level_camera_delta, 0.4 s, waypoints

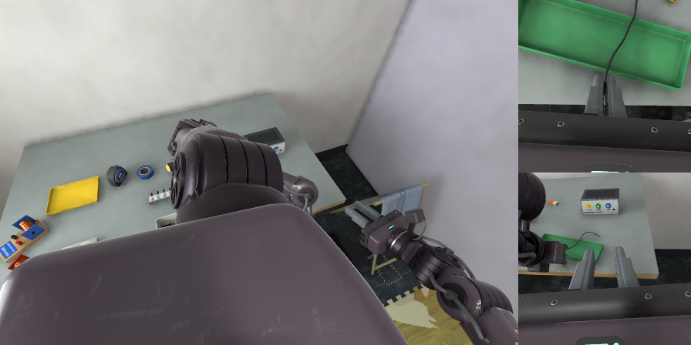R 256 546 296, -44 36 82, 88 0 47, 24. L 56 719 370, -16 85 51, 95 0 30, 3. Camera 754, 0 79 61, 100 0 0

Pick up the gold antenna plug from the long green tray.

R500500500 L500500501500500500518
